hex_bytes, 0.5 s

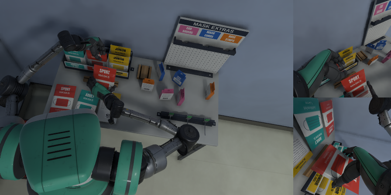R -85 1090 541, 13 52 84, -99 -1 16, 96, tips 15 -13 122, 21 108 123, 4 109 123, -12 108 122, -28 102 104. L -94 959 628, 40 90 -19, -27 -8 -96, 21, tips 15 -29 124, 21 -65 125, 4 -64 126, -13 -66 122, -28 -67 109. Base. Camera 2043, 12 91 40, 99 -13 0

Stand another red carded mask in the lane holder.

72393881E80760A7EE0D28008008008008008008008008008008008008008008008928CA7ED74781A7C5C98800800800800800800800800800800800800800800800800800800
